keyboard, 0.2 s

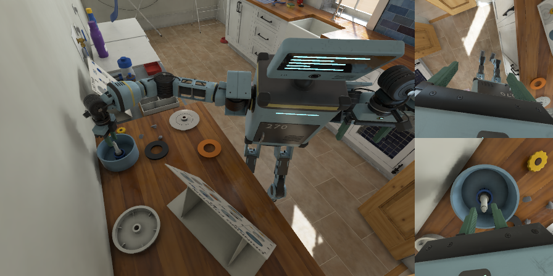R -450 740 669, -1 100 -1, 15 2 99, 33. L 495 522 481, 0 100 0, -100 0 9, 110. Base. Camera 868, -1 73 68, 100 1 0

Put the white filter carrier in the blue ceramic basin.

R> d1 r12 w1 q4 j5 z27
